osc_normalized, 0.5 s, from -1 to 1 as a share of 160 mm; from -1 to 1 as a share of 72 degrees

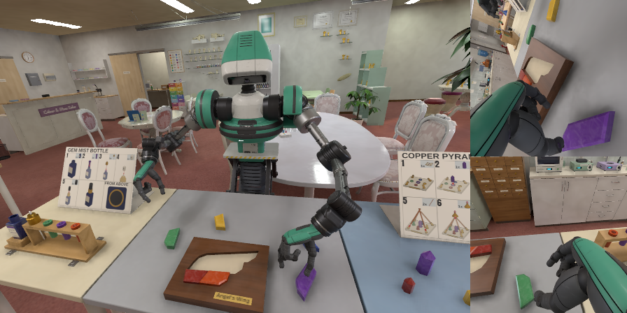R 467 -291 165, 24 53 -81, 91 -41 0, 29, tips 15 17 124, 15 77 126, 6 44 74, -10 40 66, -22 40 59. L 607 207 58, 42 -9 -91, 21 98 0, 34, tips 15 -13 124, 15 -81 126, 6 -43 74, -10 -40 66, -21 -39 60. Base. Camera 1053 173 579, -90 -23 -38, -22 97 -7

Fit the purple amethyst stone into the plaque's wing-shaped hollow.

[0.000, 0.000, 0.000, 0.000, 0.000, 0.000, 0.39, 0.000, 0.000, 0.000, 0.000, 0.000, 0.000, 0.000, 0.000, 0.000, 0.000, 0.000, 0.000, 0.000, 0.000, 0.000, -0.043, 0.218, -0.058, -0.038, -0.099, -0.184, 0.28, 0.000, 0.000, 0.000, 0.000, 0.000, 0.000, 0.000, 0.000, 0.000, 0.000, 0.000, 0.000, 0.000, 0.000, 0.000, 0.000, 0.000, 0.000]
